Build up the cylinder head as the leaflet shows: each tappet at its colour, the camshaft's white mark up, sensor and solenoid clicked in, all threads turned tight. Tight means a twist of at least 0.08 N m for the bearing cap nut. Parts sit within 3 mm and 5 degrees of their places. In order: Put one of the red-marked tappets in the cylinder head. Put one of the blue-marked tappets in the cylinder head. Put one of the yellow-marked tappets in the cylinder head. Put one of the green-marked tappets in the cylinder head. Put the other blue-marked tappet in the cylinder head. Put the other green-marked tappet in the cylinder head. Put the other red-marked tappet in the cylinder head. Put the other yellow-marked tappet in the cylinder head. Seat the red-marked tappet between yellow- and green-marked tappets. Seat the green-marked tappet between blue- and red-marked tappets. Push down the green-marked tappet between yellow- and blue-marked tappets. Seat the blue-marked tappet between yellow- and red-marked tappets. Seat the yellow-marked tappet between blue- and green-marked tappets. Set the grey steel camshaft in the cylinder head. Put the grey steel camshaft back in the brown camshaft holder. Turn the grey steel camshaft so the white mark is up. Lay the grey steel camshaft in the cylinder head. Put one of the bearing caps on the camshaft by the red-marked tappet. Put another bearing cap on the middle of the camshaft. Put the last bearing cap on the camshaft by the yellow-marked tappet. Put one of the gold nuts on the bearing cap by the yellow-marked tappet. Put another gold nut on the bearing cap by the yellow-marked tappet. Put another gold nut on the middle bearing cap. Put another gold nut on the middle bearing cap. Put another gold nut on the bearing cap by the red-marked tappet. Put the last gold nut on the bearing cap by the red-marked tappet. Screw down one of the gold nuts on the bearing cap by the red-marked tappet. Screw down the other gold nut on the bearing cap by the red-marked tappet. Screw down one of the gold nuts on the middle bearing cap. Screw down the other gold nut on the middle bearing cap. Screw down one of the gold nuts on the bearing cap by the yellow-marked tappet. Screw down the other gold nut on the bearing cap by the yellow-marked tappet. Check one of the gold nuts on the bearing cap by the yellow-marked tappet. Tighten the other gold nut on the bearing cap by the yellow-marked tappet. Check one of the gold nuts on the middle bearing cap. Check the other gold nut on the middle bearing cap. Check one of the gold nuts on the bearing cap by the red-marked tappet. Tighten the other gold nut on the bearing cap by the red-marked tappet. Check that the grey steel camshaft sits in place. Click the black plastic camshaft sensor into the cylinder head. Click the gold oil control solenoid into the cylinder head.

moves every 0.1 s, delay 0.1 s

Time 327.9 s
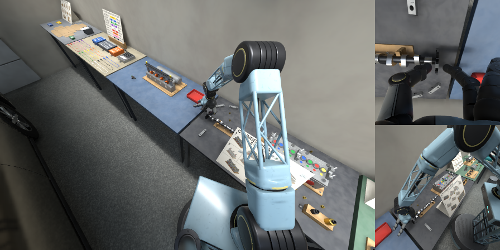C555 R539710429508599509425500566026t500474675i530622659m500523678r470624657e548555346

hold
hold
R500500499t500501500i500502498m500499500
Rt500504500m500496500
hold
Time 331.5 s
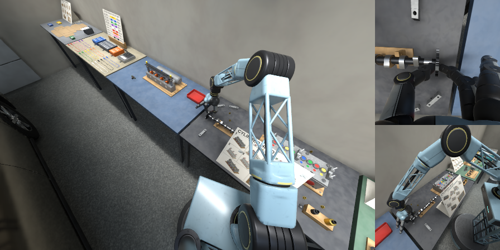C555 R541712431492599491425500566005t500483676i530607671m500512678r470605672e564566352

Rt500492500i500506496m500509500r500507496
Rt500491500i500510492m500512500r500513491
Rt500494500i500509494m500509500r500512491
Ri500513489m500504501r500506495
Rt500499500i500511491r500506495
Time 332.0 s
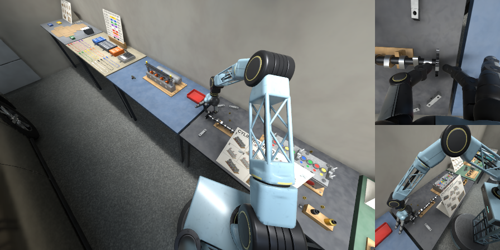C555 R541712431492599491425500566024t500475676i530614666m500523677r470615666e564566352

Ri500508493
Ri500504496
Ri500502498r500505496
Rr500505496
Rr500505496
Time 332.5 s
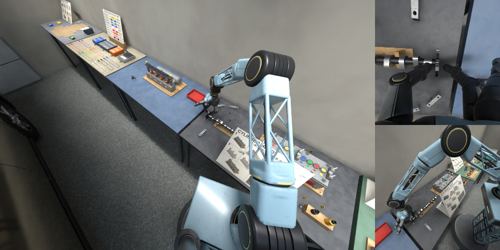C555 R541712431492599491425500566025t500475676i530624657m500523678r470618663e564566352

R500499500r500505495
R500494500
R501489500r500504496
R502485501r500503497
R501483501r500503497
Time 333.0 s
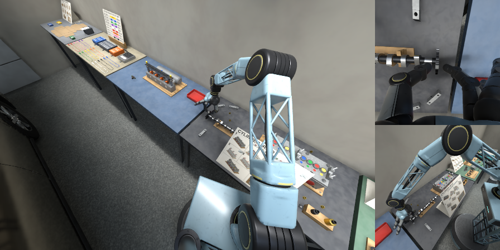C555 R541709431492599492425500566025t500475676i530624657m500523678r470620661e565565351

R498485497504500496500
R495487494509500492500r500503497
R494491495507500494500r500503497
Rr500503497
Rr500503497
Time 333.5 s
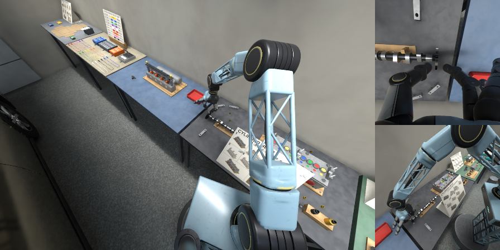C555 R540702430500600500425500566025t500475676i530624657m500523678r470617663e559555346

hold
R499499499r500505496
hold
Rr500506495
Rr500505496
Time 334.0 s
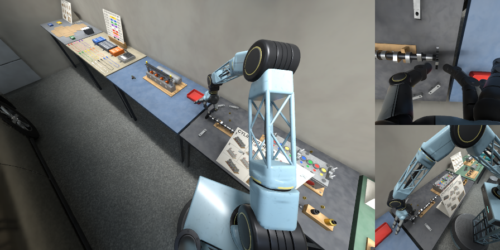C555 R540703430500600500425500566025t500475676i530624657m500523678r470620661e558555346

Rr500504496
Rr500503497
hold
hold
R502493497500501500500t500497500m500503500
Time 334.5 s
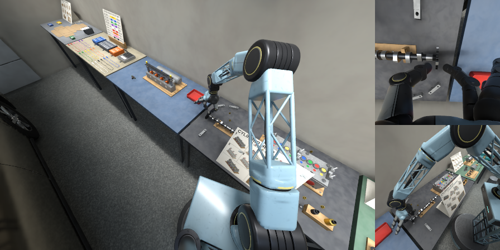C555 R540703430500600500425500566025t500475676i530624657m500523678r470624657e558555346

R506488494500505500500t500493500m500507500
R513487489500512500500t500490500m500510500
R519492484500519500500t500489500m500511500
R522497481500526500500
R523501480500531500500
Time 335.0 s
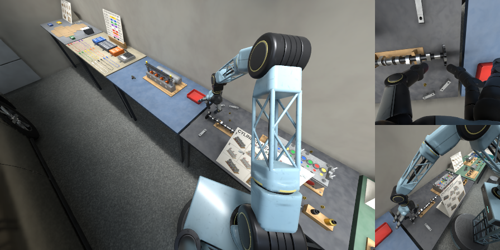C555 R546698424500600500442499581047t500464676i530624657m500534678r470624657e559549342

R523503480500534500500
R522504481499535500500
R521504481499535500500
R521504481500535500500
R522504481500534500500
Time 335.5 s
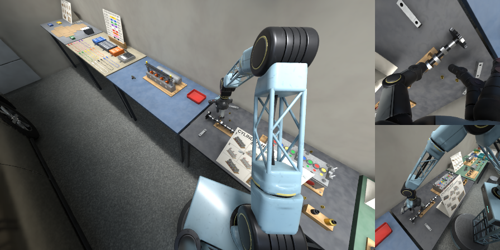C555 R558700414500600500503500600052t500461676i530624657m500537678r470624657e557544337

R522504481500533500500
R521504482500529500500
R519505483499525500500
R518506485499520500500
R515509487500516500500
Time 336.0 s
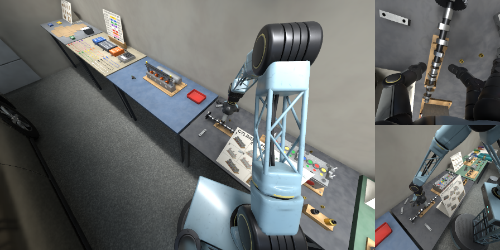C555 R569702404500600500556500583052t500461676i530624657m500537678r470624657e555541335

R511510490500510500500
R506510494500504499500
R502506498
R500502499500500500500
hold
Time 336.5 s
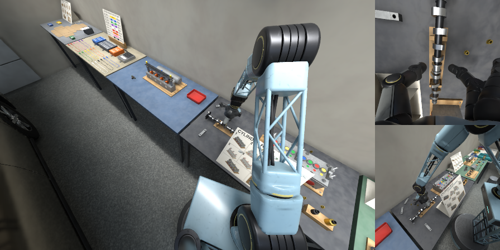C555 R573707401500600500566500575052t500461676i530624657m500537678r470624657e556542336

hold
hold
hold
hold
R500511501
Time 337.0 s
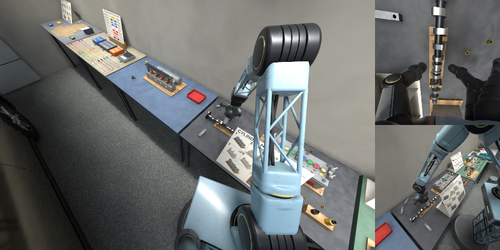C555 R573706401500600500566500575052t500461676i530624657m500537678r470624657e556542336

R500523501
R500528501
R500525500
R500518500
R500512500
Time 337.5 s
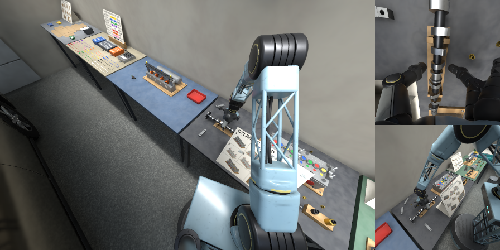C555 R573718401500600500566500575052t500461676i530624657m500537678r470624657e557549342

R500508500
R500506499
hold
hold
Rt500502500m500498500
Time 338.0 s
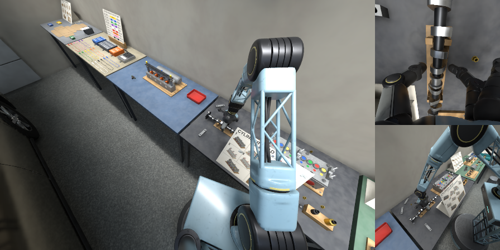C555 R573721401500600500566500575052t500461676i530624657m500537678r470624657e558552344

R500500500t500505500m500494500
hold
Rt500505500m500494500
Rt500505500m500494500
Rt500505500m500494500
Rt500505500m500499500
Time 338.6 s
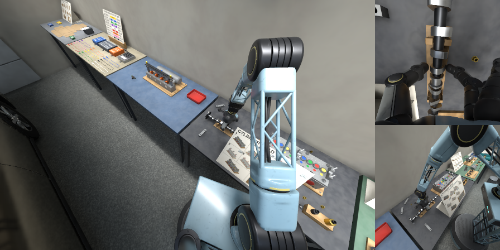C555 R573721401500600500566500575039t500467676i530624657m500530678r470624657e558552344

Rt500505500
Rt500505500
Rt500501500
Rt500510497i500497503m500481494r500497503
Rt500520492i500493506m500464485r500493506
Rt500529487i500493506m500454477r500493506
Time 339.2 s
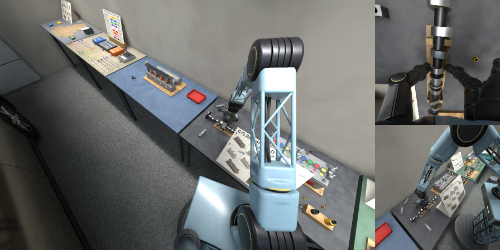C555 R573721401500600500566500575032t500473676i530624657m500529678r470624657e558552344

Ri500492506r500492506
Rt500528488i500492506m500455477r500492506
Ri500492506r500492506
Ri500492505r500492505
Ri500492505r500492505
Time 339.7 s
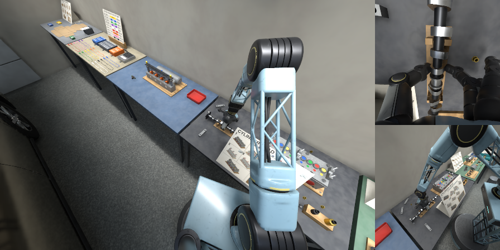C555 R573722401500600500566500575028t500475675i530612667m500527678r470612667e558552344

Ri500492505r500493504
R500497500i500492505r500492504
hold
R501496500i500497501r500494503
Rr500494502
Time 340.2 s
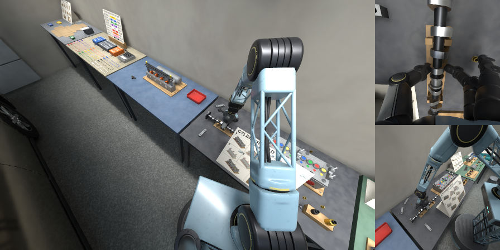C555 R573722401500600500566500575028t500475675i530600674m500527678r470600674e558552344

Ri500499500
Ri500497501
R500495500
R500493500i500497501
R500489500
R500485500
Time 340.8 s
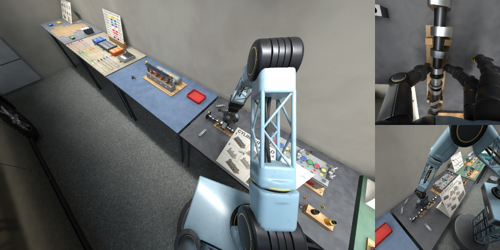C555 R573721401500600500566500575029t500475675i530595676m500527678r470594676e558552343

R500481500
R500478499
R501471499
R501468499
R503467497
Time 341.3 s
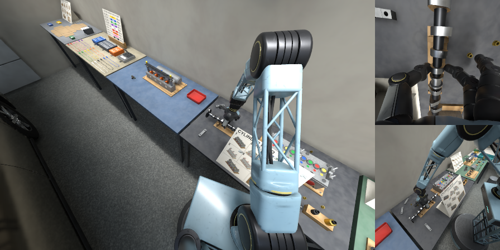C555 R574712401500600500566500575029t500475675i530595676m500527678r470594676e557547339

R506466495
R513462491
R521458487
R528460482
R534466478
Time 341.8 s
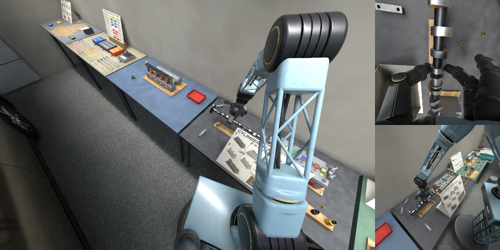C555 R580695396500600501566499575028t500475675i530595676m500527678r470594676e559535329

R538473476
R540478475
R541482474
R541486473
R542488473
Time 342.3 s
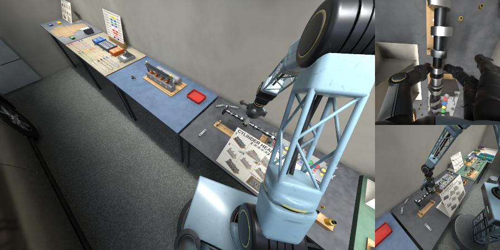C555 R601685383500600501566500575028t500475675i530595676m500527678r470594676e569526317

R542491472
R542492473
R542493473
R542495473
R542496472
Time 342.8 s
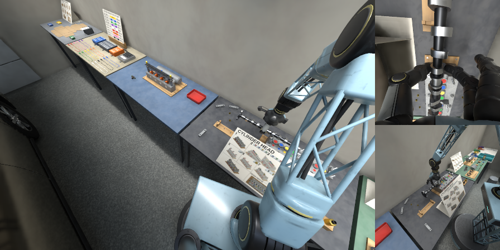C555 R624684369500600501566500575028t500475675i530595676m500527678r470594676e582523310

R543496473e520502493
R542495473499501499500e519503494
R542495473e522502491
R541495472e523503489
R541495473e522503489
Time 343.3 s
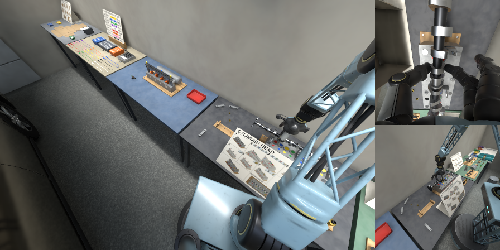C555 R648685354500600499567500575028t500475675i530595676m500527678r470594676e594524306

R538495476e521504490
R534494478e519504490
R529495480e516504491
R524496483e514505494
R519499487e512505496
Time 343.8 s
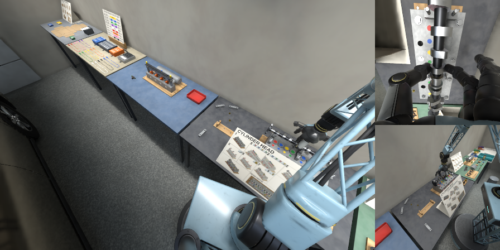C555 R666686342500600500567501575028t500475675i530595676m500527678r470594676e605526301

R513501491e511506498
R507503495e508506501
R503501497e504504502
Re501501501
hold
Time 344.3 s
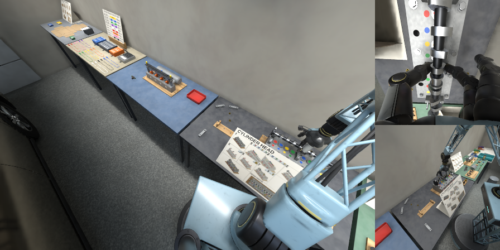C555 R672690339500600499567501575028t500475675i530595676m500527678r470594676e611529300

hold
hold
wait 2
R499495500
hold
hold
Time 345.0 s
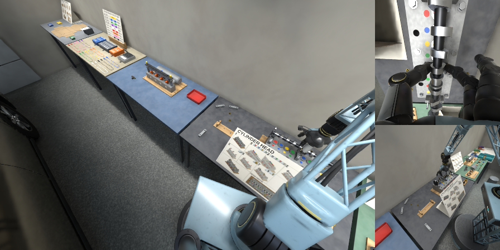C555 R672690339500600500567500575028t500475675i530595676m500527678r470594676e611529301

hold
hold
hold
R499494499
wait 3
R499497499
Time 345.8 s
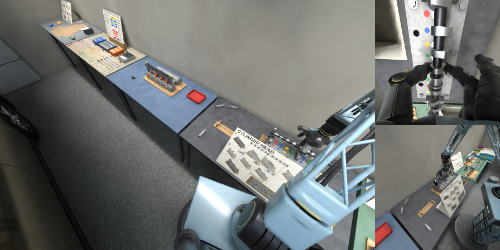C555 R672690339500600500567500575028t500475675i530595676m500527678r470594676e611529301

R498500499
R498504498
R498505498
R499507498
R500507500
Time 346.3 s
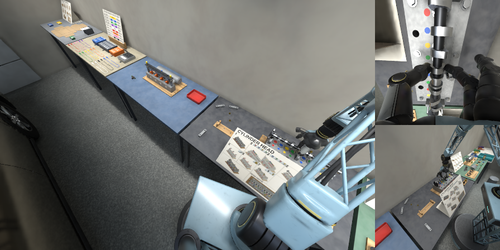C555 R671694339500600500567500575028t500475675i530595676m500527678r470594676e612531302

R500505500
R499502500
R499501499
R499501499
R500500499
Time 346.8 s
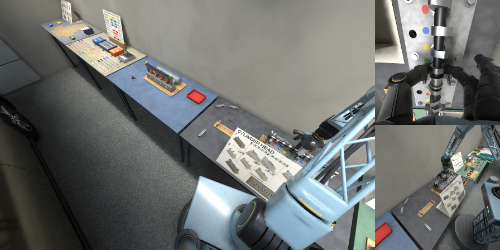C555 R671700339500600500567500575028t500475675i530595676m500527678r470594676e615534304

R500499500
R500498500
R499498499
hold
R499495499
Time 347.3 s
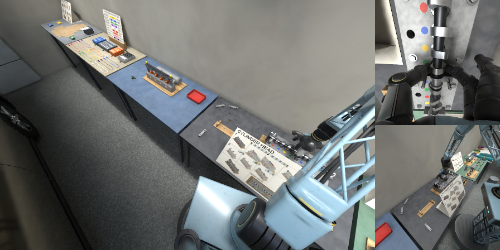C555 R671702339500600500567500575028t500475675i530595676m500527678r470594676e616536305

hold
hold
R499500499t500514495m500475491
Rt500501500m500499500
Rt500499500m500501500
Rt500499500
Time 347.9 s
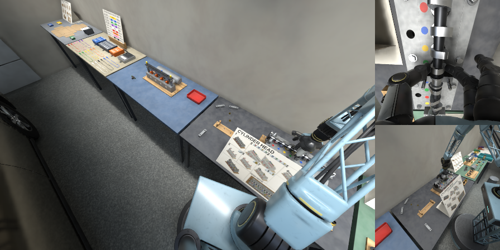C555 R671702339500600500567500575030t500475675i530595676m500528679r470594676e617536305

Rm500499500
Rt500498500i500502499m500499500r500502499
Rt500494500i500505497m500503499r500506498
Rt500491500i500515492m500505499r500517491
Ri500517490r500520489
R500500500i500520487m500501499r500519488
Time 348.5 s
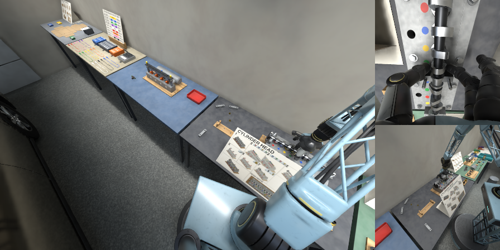C555 R671702339500600500567500575041t500469676i530601673m500533678r470601673e617536305

Ri500515489m500499500r500513490
Ri500509493r500508493
Ri500505496
Rr500503497
Ri500502498
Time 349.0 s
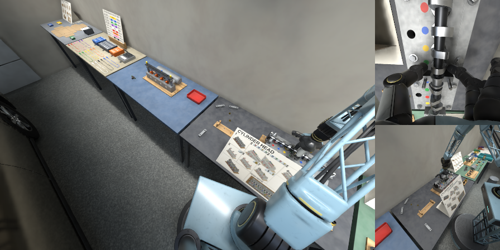C555 R671702339500600500567500575046t500464676i530622659m500534678r470623658e617536305

Rr500501499
hold
R500496500
R500488500
R499478500t500503500m500496500
R497468501t500504500m500495500
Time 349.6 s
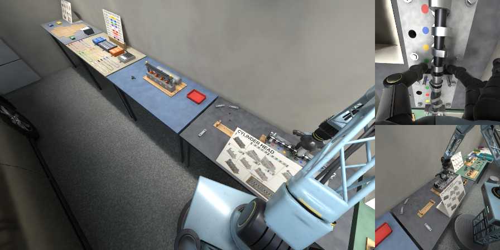C555 R671699339500600500567500575046t500464676i530624657m500534678r470624657e616534304

R494460505t500504500m500495500
R490452510t500504500m500495500
R481454518500500501500t500504500m500495500
R471463527t500504501m500495500
R463479534t500504501m500495500
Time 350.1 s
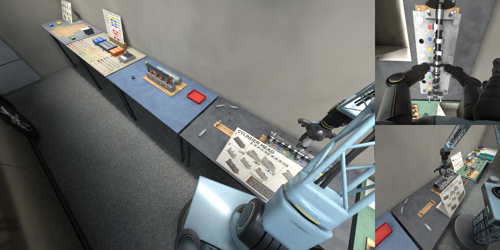C555 R665676345500600501567499575032t500470675i530624657m500526678r470624657e603523298

R459495537t500504500m500495500
R461505536t500506500m500495500
R466508532t500506500m500495500
R471509526t500505500m500495500
R477511521t500505500m500495500
